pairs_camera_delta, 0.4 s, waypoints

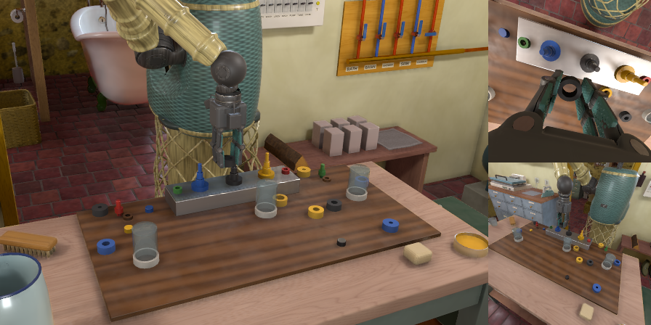R -43 -15 1386, -3 91 41, 91 -15 38, 35. Camera 731, 3 -91 -42

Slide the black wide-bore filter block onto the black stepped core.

position x=+17 y=-29 z=+45 rotation rx=+0.4 ry=+0.0 rz=+0.1 grip=-6
